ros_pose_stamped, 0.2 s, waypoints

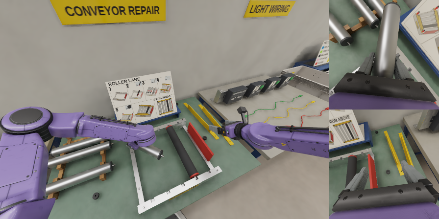R 514 -275 217, 72 26 -64, 34 -94 0, 94. L 449 196 129, 31 49 -81, 90 -42 9, 54. Base. Camera 134 4 684, 72 3 -69, 4 -100 0
right_pose: {position: {x: 0.5138, y: -0.2754, z: 0.2168}, orientation: {x: -0.892, y: -0.158, z: -0.416, w: 0.071}}
right_gripper: {position: 0.0940}
left_pose: {position: {x: 0.4491, y: 0.1957, z: 0.1294}, orientation: {x: -0.794, y: -0.524, z: -0.281, w: 0.126}}
left_gripper: {position: 0.0540}
base: {forward: 0.0000, left: 0.0000, turn_left: 0.000}

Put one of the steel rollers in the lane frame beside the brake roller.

right_pose: {position: {x: 0.5127, y: -0.2754, z: 0.2174}, orientation: {x: -0.893, y: -0.158, z: -0.416, w: 0.070}}
left_pose: {position: {x: 0.4688, y: 0.0744, z: 0.1297}, orientation: {x: -0.852, y: -0.425, z: -0.297, w: 0.076}}
left_gripper: {position: 0.0331}
